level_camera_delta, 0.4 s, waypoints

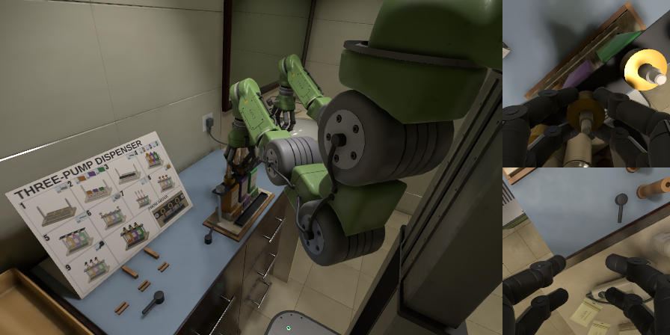R 161 423 1025, -1 100 -1, -55 0 83, 36, tips 19 -26 147, 18 26 146, -18 27 146, -18 -26 147. L -1 461 741, -1 100 0, 94 1 33, 13, tips 19 14 146, 18 -15 146, -18 -13 146, -18 14 145. Base. Camera 650, 4 52 85, 100 -8 0

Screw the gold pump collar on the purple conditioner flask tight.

R500500500500500500501i500500500m500500500r500500500 L500500500500602499487t500477487i500536478m500534480r500468480 B500500500
